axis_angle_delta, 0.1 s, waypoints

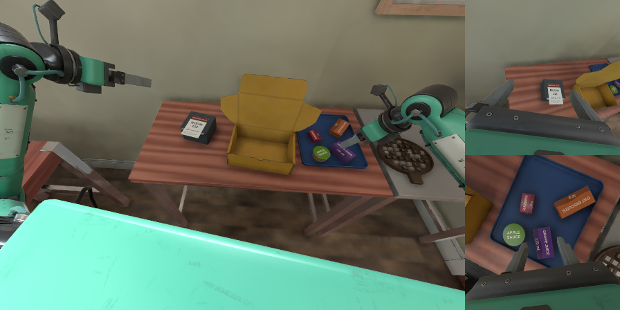R 578 -290 79, 26 24 -94, 68 -74 0, 57. L 496 366 265, 74 -29 -61, -28 -95 12, 110. Base. Camera 125 15 532, 57 12 -81, 20 -98 0

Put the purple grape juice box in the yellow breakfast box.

right position: 0.0 0.0 -3.0; rotation: 0.68 -0.69 0.25 1.1
left position: 0.0 0.0 0.0; rotation: -0.09 -0.28 -0.95 0.9
base: 0.0 0.0 0.0
